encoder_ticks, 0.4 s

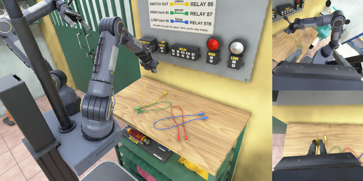R joints -36 51 -26 87 -12 22 21, 616 -44 199, 50 6 -86, 12 -99 0, 11. L joints -40 -16 -32 91 26 95 135, 296 175 566, 3 -82 -58, -85 -32 42, 110. Torso joints 562. Base. Camera -221 -779 783, 56 63 -54, 68 -72 -13
1633,2627,1747,3042,1911,2299,2292,11,1596,1862,1689,3086,2340,3125,3581,110,562,0,0,2048

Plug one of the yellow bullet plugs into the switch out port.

1580,2583,1716,2920,1919,2491,2330,0,1596,1862,1690,3087,2339,3124,3582,110,562,0,0,2048
